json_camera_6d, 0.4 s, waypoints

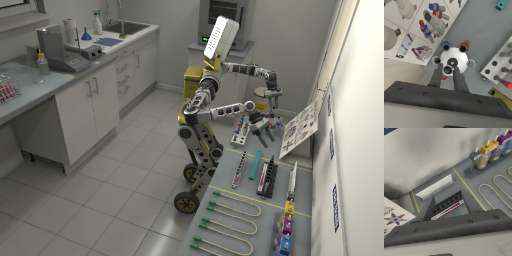R 389 71 1463, 50 87 2, -65 38 -66, 64. L 553 -141 1966, 16 94 30, -99 15 6, 25. Base. Camera 1886, 6 -84 -55
{"right": {"position": [0.389, 0.071, 1.463], "rotation": [0.580, -0.314, -0.752, -0.647, 0.384, -0.659], "gripper": 0.064}, "left": {"position": [0.553, -0.141, 1.966], "rotation": [-0.012, 0.303, -0.953, -0.987, 0.148, 0.060], "gripper": 0.025}, "base": [0.000, 0.000, 0.000]}

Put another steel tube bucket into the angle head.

{"right": {"position": [0.388, 0.071, 1.463], "rotation": [0.580, -0.314, -0.752, -0.647, 0.384, -0.659], "gripper": 0.064}, "left": {"position": [0.556, -0.130, 1.989], "rotation": [-0.012, 0.302, -0.953, -0.987, 0.149, 0.060], "gripper": 0.018}, "base": [0.000, 0.000, 0.000]}
